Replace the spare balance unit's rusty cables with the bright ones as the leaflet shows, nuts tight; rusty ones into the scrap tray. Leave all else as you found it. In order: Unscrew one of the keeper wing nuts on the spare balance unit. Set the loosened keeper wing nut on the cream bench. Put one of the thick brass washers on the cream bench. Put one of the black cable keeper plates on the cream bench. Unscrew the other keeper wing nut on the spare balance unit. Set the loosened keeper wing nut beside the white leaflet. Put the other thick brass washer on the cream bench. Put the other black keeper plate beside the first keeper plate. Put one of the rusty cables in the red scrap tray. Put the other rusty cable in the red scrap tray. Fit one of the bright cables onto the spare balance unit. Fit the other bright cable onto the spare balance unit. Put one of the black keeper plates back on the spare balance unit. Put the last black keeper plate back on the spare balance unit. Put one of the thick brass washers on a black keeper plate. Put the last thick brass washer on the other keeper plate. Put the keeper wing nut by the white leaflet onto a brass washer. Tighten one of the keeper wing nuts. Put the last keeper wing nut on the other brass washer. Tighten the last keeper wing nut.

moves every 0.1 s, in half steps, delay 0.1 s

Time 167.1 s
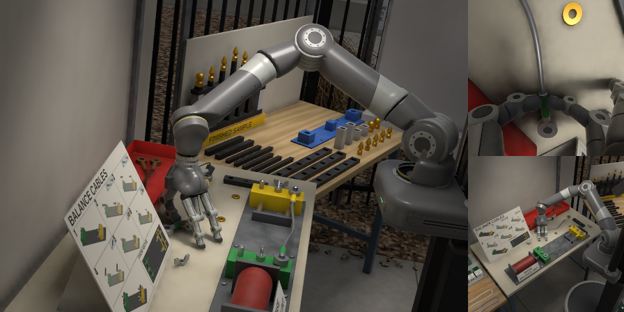C522 R496721676502600498571497430006t500481657i530610668m500510660r470610668e568603722

R500500500i500492505r500492505
Ri500492505r500492505
hold
R499502501
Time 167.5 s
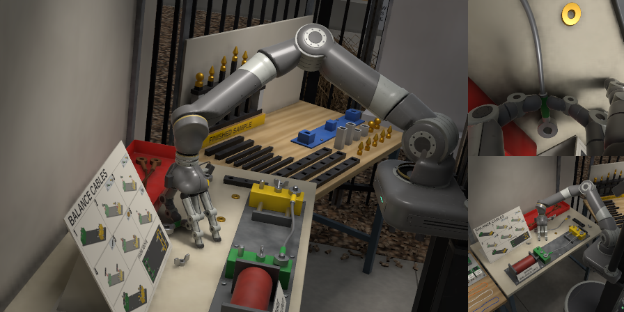C522 R496721676503600498571496430006t500481657i530604672m500510660r470604672e568603722

R499500501
R499496501i500497502r500497502
R500488503
R501478501501488501500
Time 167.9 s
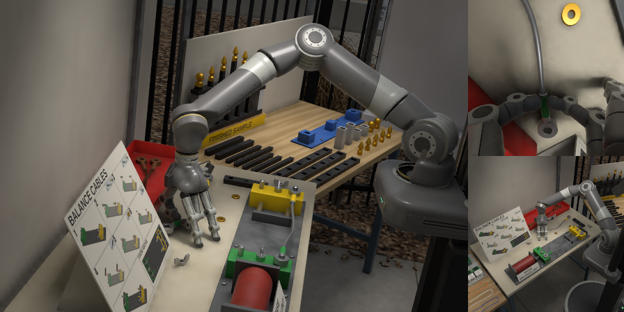C522 R496720676503600497571496430006t500481657i530601674m500510660r470601674e568603722

R501470499501474501500i500500499r500500499
R500466500501458501500
R500466500500444500500
R500474500500444500500i500496501m500482488r500496502
